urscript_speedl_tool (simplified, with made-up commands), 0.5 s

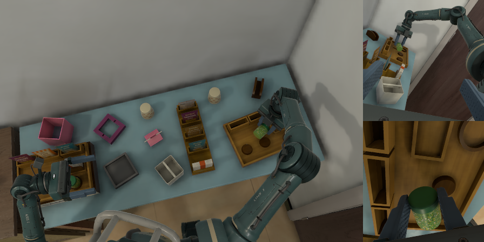R 240 1164 409, -18 97 -15, 68 1 -73, 39. L -351 948 193, 98 7 19, 20 -32 -93, 110. Base. Camera 1236, -7 93 36, 100 7 0

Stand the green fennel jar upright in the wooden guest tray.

right: speedl(in_tool([0.038, 0.066, -0.034, 0.10, 0.91, -0.75]), a=5)
right: rq_move(171)
left: speedl(in_tool([0.000, 0.000, 0.000, 0.00, 0.00, 0.00]), a=5)
left: rq_move(0)
set_base([0.000, 0.000, 0.000])
